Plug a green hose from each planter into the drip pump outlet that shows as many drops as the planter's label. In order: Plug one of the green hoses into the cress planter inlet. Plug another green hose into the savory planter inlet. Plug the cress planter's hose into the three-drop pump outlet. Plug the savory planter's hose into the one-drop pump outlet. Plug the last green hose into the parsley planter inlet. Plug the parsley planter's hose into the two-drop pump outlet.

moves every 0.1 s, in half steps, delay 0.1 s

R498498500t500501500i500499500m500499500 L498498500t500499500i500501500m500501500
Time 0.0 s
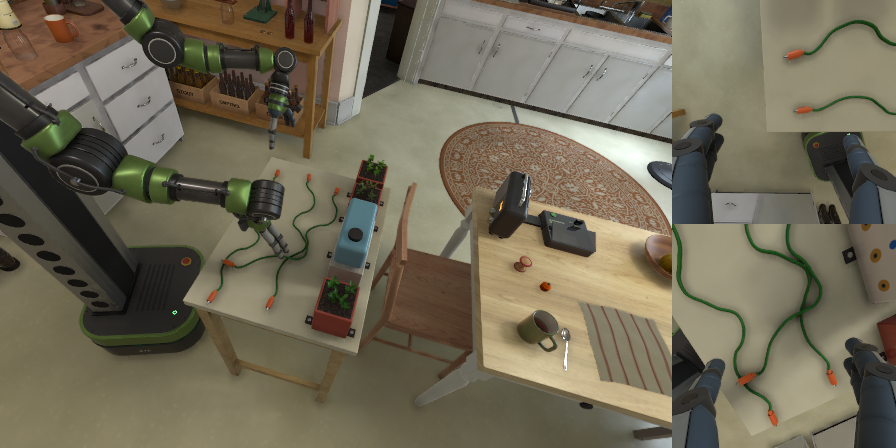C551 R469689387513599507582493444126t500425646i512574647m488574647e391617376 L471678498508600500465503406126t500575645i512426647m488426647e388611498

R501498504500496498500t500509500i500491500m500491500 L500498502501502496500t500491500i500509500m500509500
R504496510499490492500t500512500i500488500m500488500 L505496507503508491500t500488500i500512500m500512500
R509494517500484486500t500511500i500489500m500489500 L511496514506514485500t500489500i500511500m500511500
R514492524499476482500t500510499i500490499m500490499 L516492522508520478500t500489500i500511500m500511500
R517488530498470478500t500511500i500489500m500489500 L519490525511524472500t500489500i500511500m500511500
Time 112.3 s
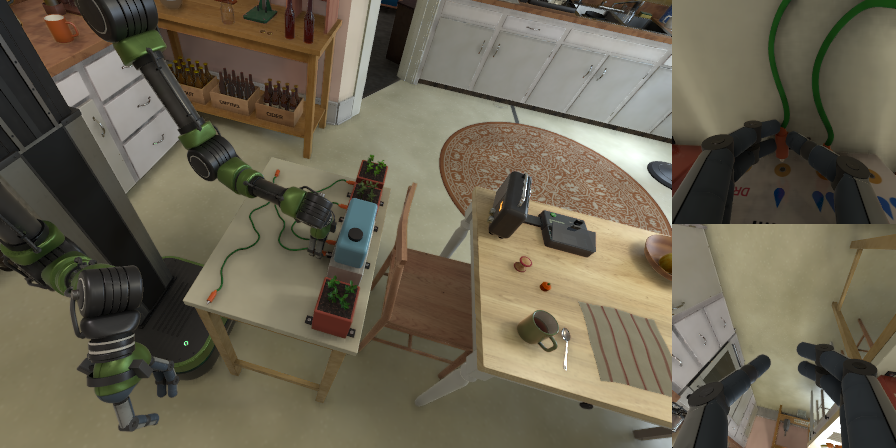C551 R439672281530592474513523596029t500477646i512522647m488522647e361670350 L511708395502599488536510593006t500510642i512488645m488486645e430655431

L511498498
L511500498498500492500
L512500497
L512500497
L512498497
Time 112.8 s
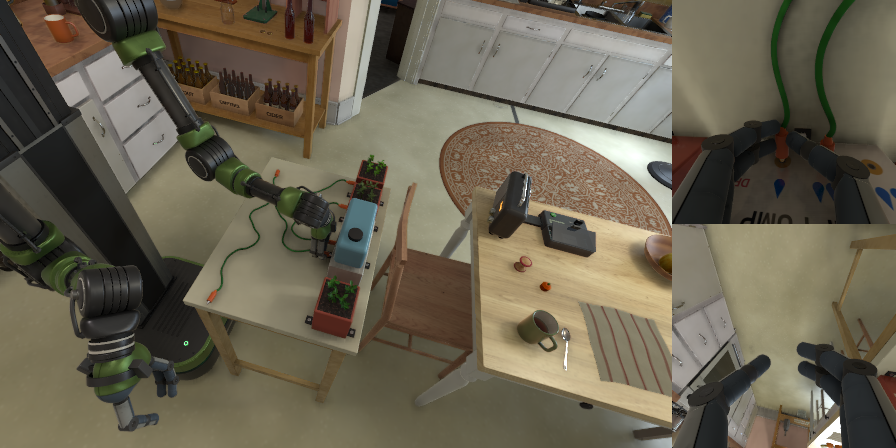C551 R439672281530592474513523596029t500477646i512522647m488522647e361670350 L514708394509599486537509593006t500510642i512488645m488486645e429656431

L512498497
L515496498
L519496496
L519496496
L520496495
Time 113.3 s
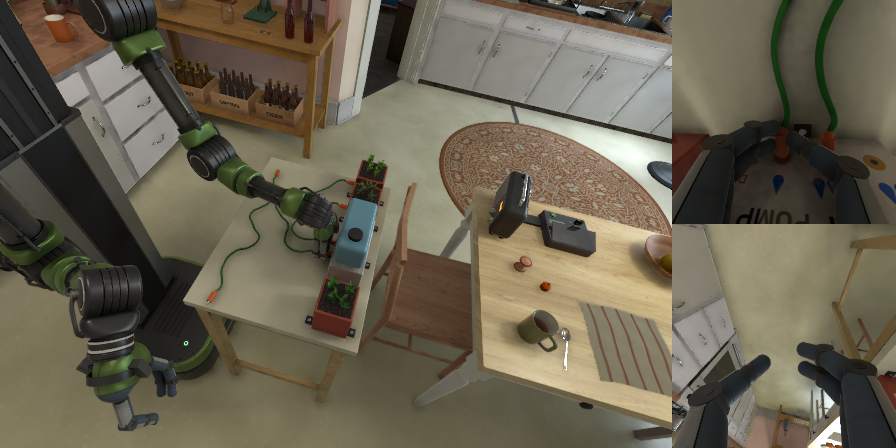C551 R439672281530592474513523596029t500477646i512522647m488522647e361670350 L516709394509599486537509593006t500510642i512488645m488486645e431654430

L524494493
L524496493
L522496494
hold
L511498498
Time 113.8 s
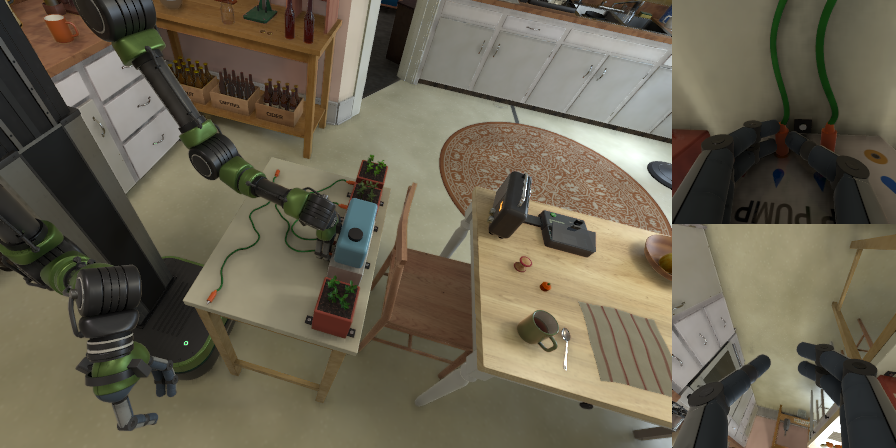C551 R438672281530592474513523596029t500477646i512522647m488522647e361670349 L517708393509599487537509593006t500510642i512487645m488486645e433653429

L503500501
L497500502
L492500502
L490500503
L489500504
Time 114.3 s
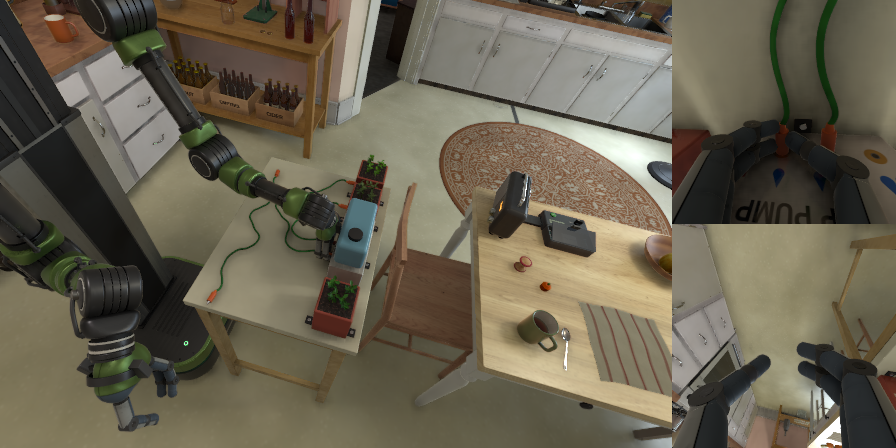C551 R439672281530592474513523596029t500477646i512522647m488522647e361670349 L517708393509599486537509593006t500510642i512487645m488487645e432654430

hold
hold
hold
hold
L495500503t500486494i500513495m500514495
L498500501t500495499i500506498m500506498
